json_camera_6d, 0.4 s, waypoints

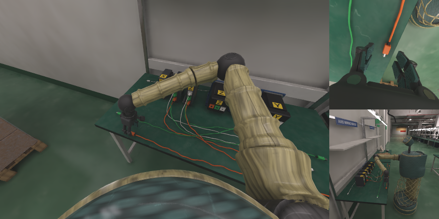R -208 118 740, -14 63 76, -37 68 -63, 60. Base. Head -8 47. Camera 682, 0 -68 -73
{"arm": {"position": [-0.208, 0.118, 0.740], "rotation": [0.918, 0.371, -0.140, -0.370, 0.679, -0.633], "gripper": 0.060}, "base": [0.000, 0.000, 0.000], "head": [-0.138, 0.818]}

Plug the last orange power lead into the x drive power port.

{"arm": {"position": [-0.191, 0.140, 0.746], "rotation": [0.913, 0.380, -0.146, -0.382, 0.676, -0.631], "gripper": 0.033}, "base": [0.000, 0.000, 0.000], "head": [-0.138, 0.818]}
